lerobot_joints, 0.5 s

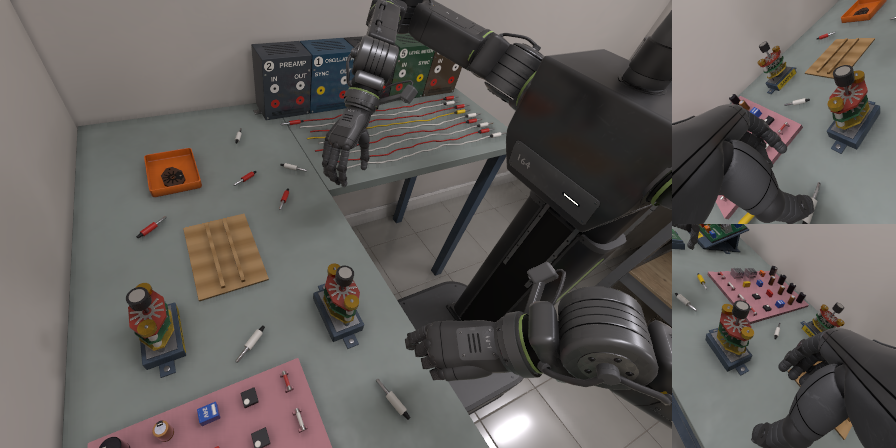R joints 116 68 -113 126 88 -48 40, 457 -169 203, -10 22 -97, 91 42 0, 55, tips 13 6 104, 18 73 105, 3 73 105, -10 73 102, -23 76 91. L joints 65 61 -59 116 78 -64 32, 498 171 172, -10 -23 -97, -90 43 0, 31, tips 13 -10 104, 13 -69 105, 5 -36 62, -9 -33 56, -18 -33 50. Torso joints 697. Base. Camera 738 275 619, -34 -59 -73, -91 41 9
{"right_j1.pos": 116.2, "right_j2.pos": 67.7, "right_j3.pos": -112.8, "right_j4.pos": 125.8, "right_j5.pos": 87.7, "right_j6.pos": -47.5, "right_j7.pos": 40.1, "right_grip.pos": 68, "right_thumb_x.pos": 12.7, "right_thumb_y.pos": 5.8, "right_thumb_z.pos": 104.1, "right_index_x.pos": 17.9, "right_index_y.pos": 73.2, "right_index_z.pos": 105.2, "right_middle_x.pos": 3.5, "right_middle_y.pos": 73.3, "right_middle_z.pos": 105.2, "right_ring_x.pos": -10.2, "right_ring_y.pos": 73.3, "right_ring_z.pos": 102.2, "right_little_x.pos": -23.0, "right_little_y.pos": 75.5, "right_little_z.pos": 91.3, "left_j1.pos": 65.3, "left_j2.pos": 61.1, "left_j3.pos": -59.2, "left_j4.pos": 116.4, "left_j5.pos": 77.6, "left_j6.pos": -63.9, "left_j7.pos": 31.7, "left_grip.pos": 38, "left_thumb_x.pos": 12.6, "left_thumb_y.pos": -9.7, "left_thumb_z.pos": 104.4, "left_index_x.pos": 12.7, "left_index_y.pos": -69.2, "left_index_z.pos": 105.0, "left_middle_x.pos": 5.3, "left_middle_y.pos": -36.5, "left_middle_z.pos": 62.2, "left_ring_x.pos": -8.6, "left_ring_y.pos": -33.5, "left_ring_z.pos": 55.6, "left_little_x.pos": -18.3, "left_little_y.pos": -32.5, "left_little_z.pos": 50.0, "t1.pos": 696.5, "forward.pos": 0.0, "left.pos": 0.0, "turn_left.pos": 0.0}

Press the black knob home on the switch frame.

{"done": true}
